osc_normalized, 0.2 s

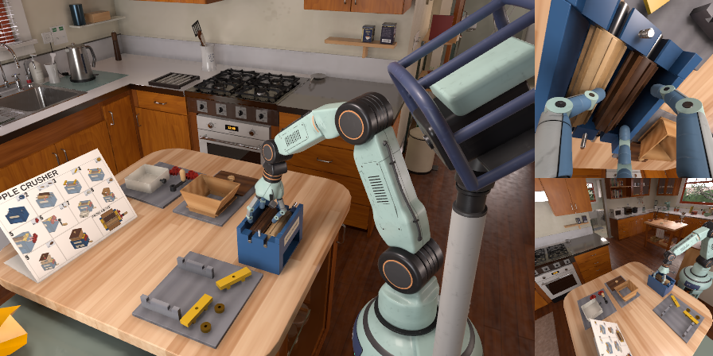R 404 -280 1057, 19 -4 -98, 95 -26 19, 78, tips 0 -39 147, 43 27 150, -44 27 150. Base. Camera 194 823 1845, 15 -85 -50, -99 -17 -1

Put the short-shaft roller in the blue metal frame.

[0.002, 0.000, 0.007, 0.000, 0.000, 0.000, -0.36, 0.000, -0.091, 0.008, -0.019, -0.004, 0.003, 0.025, 0.002, -0.003, 0.000, 0.000, 0.000]
